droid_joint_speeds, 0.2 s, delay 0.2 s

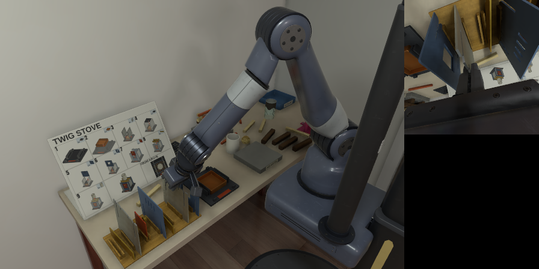R joints -61 40 99 -45 34 97, 362 365 120, 46 2 -89, 0 100 2, 3. Torso joints 540. Base. Camera -210 749 748, 63 -56 -54, -66 -75 -1

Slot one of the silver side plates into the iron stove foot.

[0.00, -0.12, 0.00, 0.11, 0.08, -0.14, 1.00, 0.000, 0.000, 0.000, 0.00]
